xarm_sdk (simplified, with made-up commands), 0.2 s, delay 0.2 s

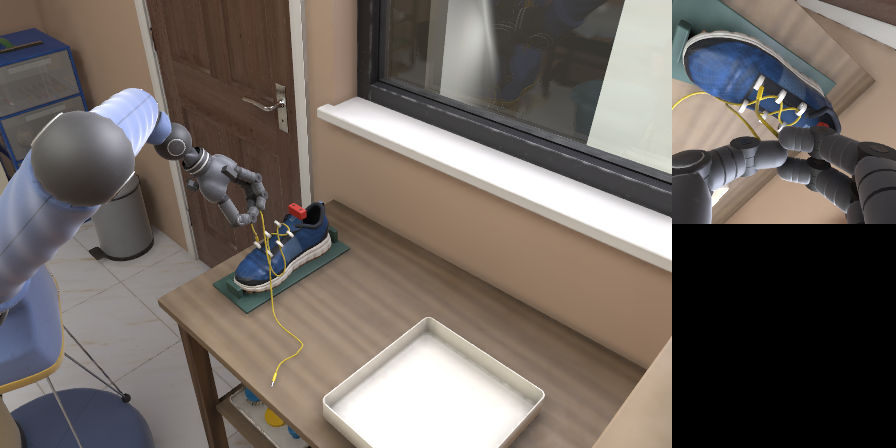R 665 -171 194, 59 -6 -80, 56 75 35, 0, tips 0 -9 157, 15 4 159, -15 5 159. Base. Camera 374 -1256 961, 33 74 -59, 91 -42 -2
arm.set_servo_cartesian([665.2, -171.5, 193.9, 156.3, 28.8, 131.6])
arm.set_gripper_position(0)
arm.move_thumb(0.0, -8.8, 157.3)
arm.move_index(15.2, 4.5, 158.9)
arm.move_middle(-15.2, 4.8, 158.9)
base.move(0.0, 0.0, 0.0)

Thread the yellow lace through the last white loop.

arm.set_servo_cartesian([668.5, -169.8, 199.7, 156.3, 28.8, 131.6])
arm.move_thumb(0.0, -3.9, 154.2)
arm.move_index(15.2, 0.6, 156.7)
arm.move_middle(-15.2, 0.9, 156.7)
